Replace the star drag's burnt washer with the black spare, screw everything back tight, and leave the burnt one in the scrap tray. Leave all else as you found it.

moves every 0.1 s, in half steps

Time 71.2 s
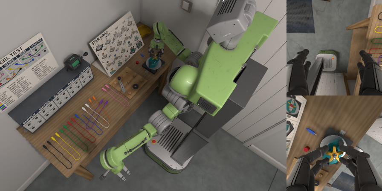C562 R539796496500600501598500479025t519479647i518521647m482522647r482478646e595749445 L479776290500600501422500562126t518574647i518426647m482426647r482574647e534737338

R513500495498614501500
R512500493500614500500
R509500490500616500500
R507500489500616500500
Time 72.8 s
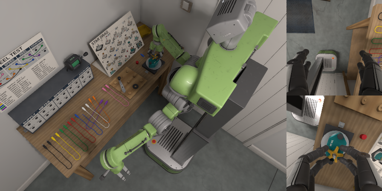C562 R537796490500600500405500531026t519479647i518521647m482521647r482479646e594757444 L479776290500600501422500562126t518574647i518426647m482426647r482574647e534737338

R495508504501568502500
R500518500501526502500t499503500i500497500m500497500r500502500
R502520499t499505500i500495500m500495500r500504500
R502514499500500500500t500505500i500495500m500495500r500504500
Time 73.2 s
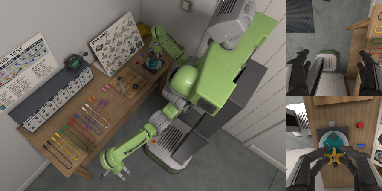C562 R536799491500600500425500566022t518482647i518519647m482519647r482480646e594758444 L479776290500600501422500562126t518574647i518426647m482426647r482574647e534737338

R503506501t500505500i500495500m500495500r500504500
Rt500505500i500495500m500499500r500499500
Rt500505500i500495500r500499500
Rt500504500i500495500
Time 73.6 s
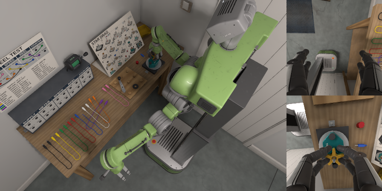C562 R536800491500600500425500566011t518487647i518514647m482518647r482480647e593758444 L479776290500600501422500562126t518574647i518426647m482426647r482574647e534737338

Rt500502499i500497498m500494498r500505499
R504500499t500506497i500491495m500487495r500513496
R504500499500498500500t500511494i500485492m500480492r500520493
R504500499500494500500t500507496i500490496m500484494r500514495
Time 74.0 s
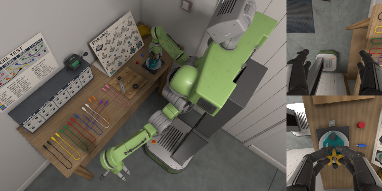C562 R536800491500600500425500566003t518490646i518509645m482518647r482481646e594759444 L479776290500600501422500562126t518574647i518426647m482426647r482574647e534737338

R506498498500468500500t500506497
R509498497500428500500
R514498497500398500500
R515498499500388500500t500507497i500490495m500482493r500516494
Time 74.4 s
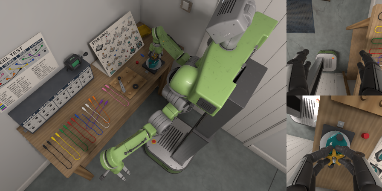C562 R537800490500600501404500526002t518491645i518509645m482517646r482482646e595757443 L479776290500600501422500562126t518574647i518426647m482426647r482574647e534737338

R515498501500386500500t500508496i500487494m500480492r500518493
R514498503500386500500t500509496i500486493m500479491r500520492
R513498506500386500500
R512498508500386500500
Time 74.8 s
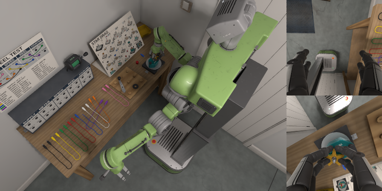C562 R540800490500600500415500447001t519491645i518508644m482517646r482482646e597755441 L479776290500600501422500562126t518574647i518426647m482426647r482574647e534737338

R510498511500384500500
R509498512500384500500
R505498513502386499500
R503498514502386499500
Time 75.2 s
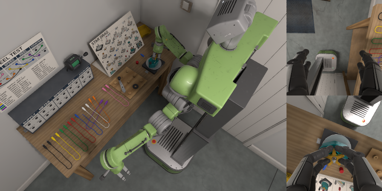C562 R541800492500600500483500401001t519491645i518508644m482517646r482482646e598752442 L479776290500600501422500562126t518574647i518426647m482426647r482574647e534737338

R500498513500386500500
R498498511500386500500
R495498510502386499500
R493498509502386499500
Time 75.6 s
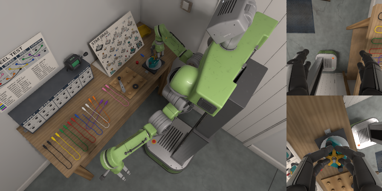C562 R541800495500600500561500421001t519491645i518508644m482517646r482482646e597748443 L479776290500600501422500562126t518574647i518426647m482426647r482574647e534737338

R492498507500386500500e493476505 Le500502500
R491498505500386500500
R491498503501386502500
R489498500501386502500
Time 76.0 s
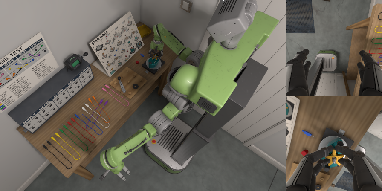C562 R539800496500600500600500492001t519491645i518508644m482517646r482482646e595744444 L479776290500600501422500562126t518574647i518426647m482426647r482574647e534737338

R490498497503386501500
R492498495502386499500
R493498492500386500500
R495498491500386500500
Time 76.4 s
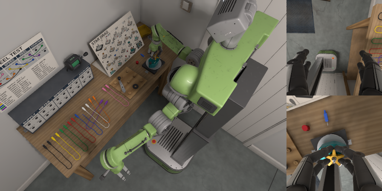C562 R536800495500600500573500568001t519491645i518508644m482516646r482482646e594741444 L479776290500600501422500562126t518574647i518426647m482426647r482574647e534737338

R497498492500410500500t500504498i500493497m500489496r500510496
R500496496500456500500t500499500i500499500m500499500r500501500
R501488497501488502500i500501500m500501500r500499500
R502474499t500499500i500502500m500501500r500499500
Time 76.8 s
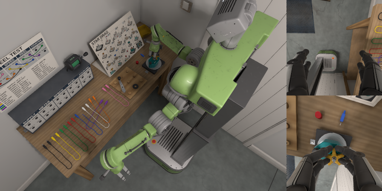C562 R536799494500600500540500592004t519490645i518510645m482518647r482481647e594739444 L479776290500600501422500562126t518574647i518426647m482426647r482574647e534737338

R505470502500526500500t500498500m500501500r500498500
R508484505498570501500t500494500i500506500m500504500r500496500
R509496507498602501500t500491501i500509501m500505500r500495500
R511500507500614500500t500492501i500509502m500503500r500498500
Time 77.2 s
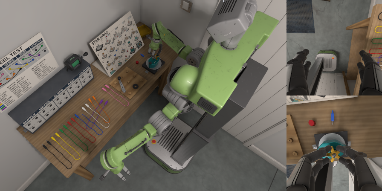C562 R537795495500600500574500567014t519484646i518514645m482521647r482478646e594740444 L479776290500600501422500562126t518574647i518426647m482426647r482574647e534737338

R511500507500616500500i500507501r500501500
R512500504500616500500t500497500i500504501m500499500
R515500499500614500500
R514498497500614500500t500499500
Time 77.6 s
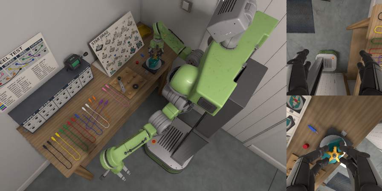C562 R539795496500600500599500489026t519479646i518521646m482522647r482478646e595743444 L479776290500600501422500562126t518574647i518426647m482426647r482574647e534737338

R514498497500614500500
R513500495500614500500e507512495
R510500492498616501500e506512493
R509500490500616500500
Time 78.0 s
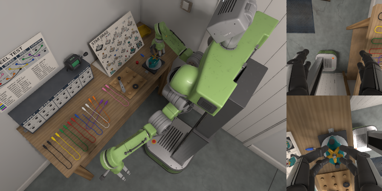C562 R541795495500600500567500426026t519479646i518521646m482521647r482478646e596747443 L479776290500600501422500562126t518574647i518426647m482426647r482574647e534737338

R507500489500614500500
R502498489500614500500
R500500489498614501500
R500500487498614501500
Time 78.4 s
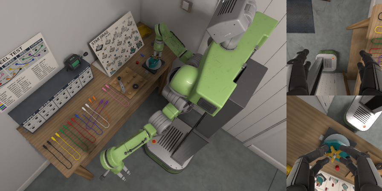C562 R541795493500600501489501401026t519479646i518521646m482521647r482478646e597751442 L479776290500600501422500562126t518574647i518426647m482426647r482574647e534737338

R498500488500616500500
R495498491500616500500
R493500494498614501500
R492500495498614501500
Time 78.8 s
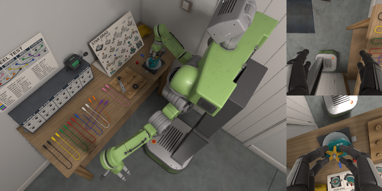C562 R540795491500600500413500450026t519479646i518521646m482521647r482478646e596755442 L479776290500600501422500562126t518574647i518426647m482426647r482574647e534737338

R490500497500614500500
R491498499500614500500e491506505
R492498501501614502500e493502505
R492498503501614502500e493500505
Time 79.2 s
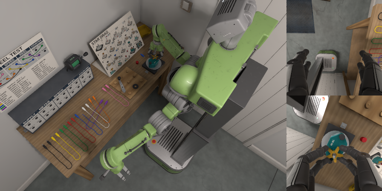C562 R537795490500600500405500531026t519479646i518521646m482521647r482478646e594756444 L479776290500600501422500562126t518574647i518426647m482426647r482574647e534737338

R495506504500590500500e495500504
R499514503498546501500
R503520501t500504500i500495500m500495500r500505500
R503518501501502502500
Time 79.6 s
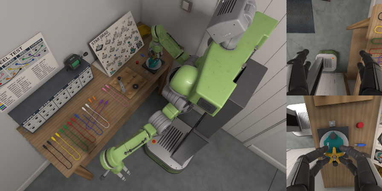C562 R536797491500600500425501566026t519479646i518521647m482521647r482478646e593757444 L479776290500600501422500562126t518574647i518426647m482426647r482574647e534737338

R502510499t500504500i500495500m500495500
Rt500504500i500495500m500501500r500500499
Rt500504501i500495500m500501500r500500499
R503502501t500504500i500495500
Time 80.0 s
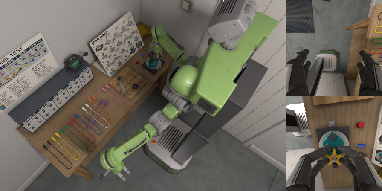C562 R536799491500600500425500567015t519484646i518515647m482519647r482480646e594758444 L479776290500600501422500562126t518574647i518426647m482426647r482574647e534737338

Rt500505500i500495500r500499500
Rt500502499i500498499m500496499r500502500
Rt500505498i500493497m500490497r500509498
Rt500508495i500487493m500483493r500516494
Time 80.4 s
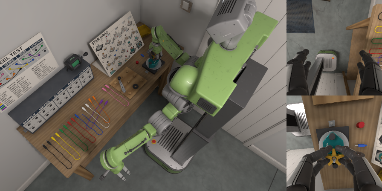C562 R536800491500600500425500567005t519489646i518510646m482518647r482480646e594758444 L479776290500600501422500562126t518574647i518426647m482426647r482574647e534737338

R504498499500498500500t500511494i500483491m500479491r500520492
R504498499500494500500t500508496i500487494m500483493r500516494
R506498498500472500500t500505498i500490496m500486495r500513496
R509496497500430500500i500491496m500487495r500512496
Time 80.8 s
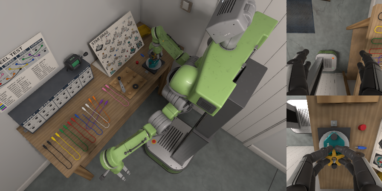C562 R537800491500600500416500555002t519491645i518508645m482517646r482482646e594758443 L479776290500600501422500562126t518574647i518426647m482426647r482574647e534737338

R513496495500400500500
R514498497500388500500t500506498i500489495m500485495r500515495
R515498501500386500500t500508497i500487494m500483493r500517494
R516498503500386500500t500509496i500485493m500481492r500519493
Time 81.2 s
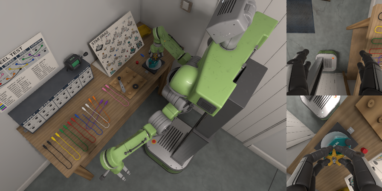C562 R539800490500600500403500477001t519491645i518508645m482517646r482482646e596756442 L479776290500600501422500562126t518574647i518426647m482426647r482574647e534737338

R513498506500386500500
R512498508500386500500m500480492r500518493
R510498509500386500500
R509498512500386500500
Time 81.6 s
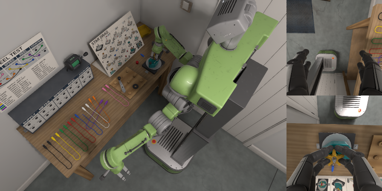C562 R541800491500600500451500413001t519491645i518508645m482517646r482482646e597753441 L479776290500600501422500562126t518574647i518426647m482426647r482574647e534737338

R507498512500386500500
R503498514502386499500
R500498513502386499500
R498496511500386500500
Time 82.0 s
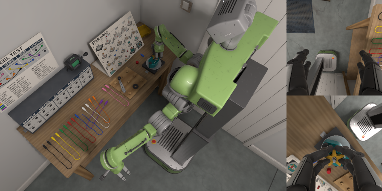C562 R541800494500600500532500405001t519491645i518508645m482517646r482482646e597750442 L479776290500600501422500562126t518574647i518426647m482426647r482574647e534737338

R496498512500386500500
R493498511501386502500
R492496507501386502500
R491496505502386499500
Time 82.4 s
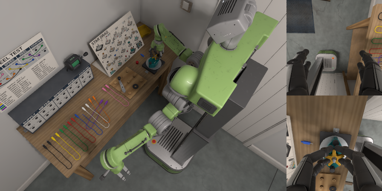C562 R540800496500600500591500460001t519491645i518508645m482517646r482482646e596746444 L479776290500600501422500562126t518574647i518426647m482426647r482574647e534737338

R491498503502386499500
R489498500500386500500e494476502 Le500502500
R490498497501386502500
R492498495501386502500
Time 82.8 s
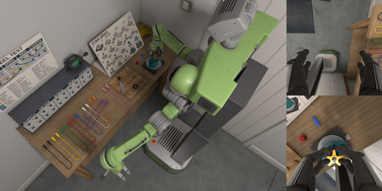C562 R537800496500600500591500540001t519491645i518508645m482517646r482482646e595742444 L479776290500600501422500562126t518574647i518426647m482426647r482574647e534737338

R493496492500386500500
R495498491500384500500
R497496491500406500500t500504498i500492496m500489496r500510496
R500494496500450500500t500501500i500499500m500499500r500501500
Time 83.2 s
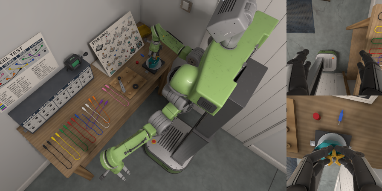C562 R536799494500600500542500591002t519491645i518509645m482517646r482482646e594739444 L479776290500600501422500562126t518574647i518426647m482426647r482574647e534738338

R501488497t500499500i500501500m500501500r500499500
R502474499t500499500i500501500m500501500r500499500
R504470500501522502500t500498499i500501499m500501499r500499499
R508484505500566500500t500494500i500506500m500503500r500496500
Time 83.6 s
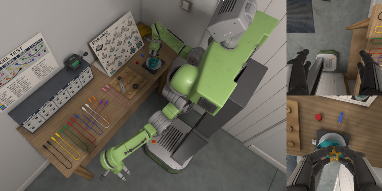C562 R536795494500600501545500589004t519490645i518510645m482518646r482481646e594737444 L479776290500600501422500562126t518574647i518426647m482426647r482574647e534737338

R509496507500600500500t500491501i500510501m500505500r500495500
R510500509500614500500t500492501i500510501m500503500r500497500
R511500507498614501500t500494501i500507501m500501500r500500501
R514500503498614501500r500502501
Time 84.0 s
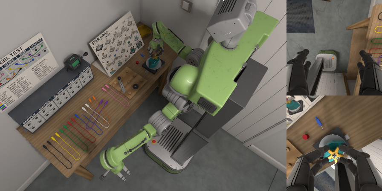C562 R537795496500600500597500523024t519480646i518520646m482522646r482477646e594741445 L479776290500600501422500562126t518574647i518426647m482426647r482574647e534738338

R515500501500614500500
R516500496500616500500
R513498495500616500500
R512500493500614500500
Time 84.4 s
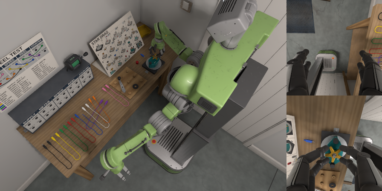C562 R540795495500600500582501443026t519479646i518521646m482522646r482479647e596745444 L479776290500600501422500562126t518574647i518426647m482426647r482574647e534738338

R511500494500614500500
R507500491500614500500
R505498490500614500500
R504500488498616501500
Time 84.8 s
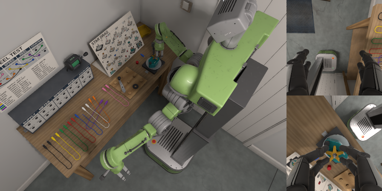C562 R541795494500600501523501403026t519479646i518521646m482522646r482479647e597749442 L479776290500600501422500562126t518574647i518426647m482426647r482574647e534738338

R502500489498616501500
R500500489498614501500
R498498490500614500500
R495500491500614500500
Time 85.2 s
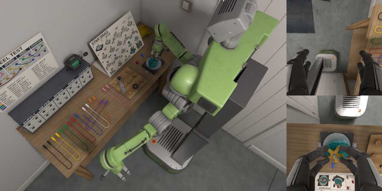C562 R541795491500600501434501425026t519479646i518521646m482522646r482479647e597753442 L479776290500600501422500562126t518574647i518426647m482426647r482574647e534738338

R493500492498614501500
R492500495498614501500
R492498496500614500500
R491498499500614500500
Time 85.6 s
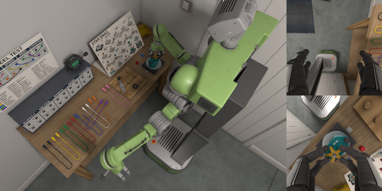C562 R539795490500600501401500487026t519479646i518521646m482522646r482479647e595756443 L479776290500600501422500562126t518574647i518426647m482426647r482574647e534738338

R490500502499616503500
R491500503499616503500
R495504504500594500500
R499512503500548500500
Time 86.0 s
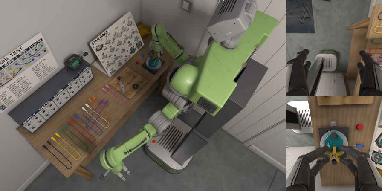C562 R536796491500600500424500565026t519479646i518521646m482522646r482479647e593759445 L479776290500600501422500562126t518574647i518426647m482426647r482574647e534738338

R502520499500514500500t499504500i500496500m500496500r500506499
R504518499
R502512499i500496500m500496500
Rt500504500i500496500m500501500r500499500
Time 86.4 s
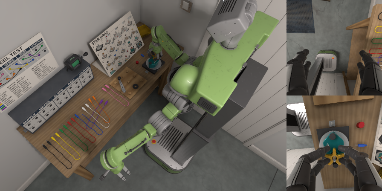C562 R536799491500600500425500566018t518483646i518517646m482519647r482481647e593761444 L479776290500600501422500562126t518574647i518426647m482426647r482574647e534737338

R503502501i500496500m500501500r500499500
Rt500504500i500496500
Rt500504500i500496500
Ri500496500
